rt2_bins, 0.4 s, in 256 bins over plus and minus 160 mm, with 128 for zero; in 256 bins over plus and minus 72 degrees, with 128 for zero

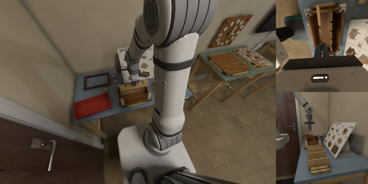R 435 41 179, -1 -1 -100, 100 -1 -1, 5. Base. Camera -8 132 738, 54 -15 -83, -26 -97 0

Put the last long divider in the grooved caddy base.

0 128 129 108 128 128 128 255 128 128 128
